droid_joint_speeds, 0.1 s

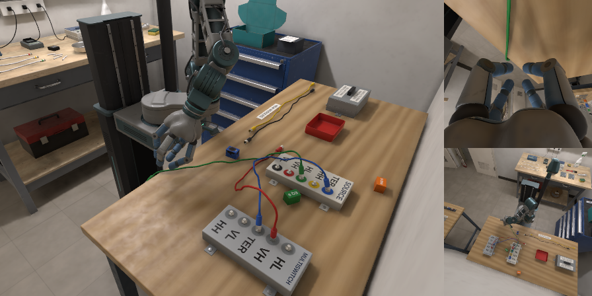R joints -38 73 0 139 38 32 19, 292 -189 73, -27 -45 -85, 29 -88 38, 33, tips 0 -26 158, 26 0 158, 0 26 157, -26 0 158. Torso joints 583. Base. Camera 817 -604 583, -49 64 -58, 78 62 2

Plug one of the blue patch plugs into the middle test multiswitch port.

[-0.31, 0.48, 0.29, -0.03, -0.23, -0.11, 0.31, 0.80, 0.000, 0.000, 0.000, 0.000, 0.000, 0.000, 0.000, 0.000, 0.000, 0.000, 0.000, 0.000, -0.005, 0.000, 0.000, 0.00]
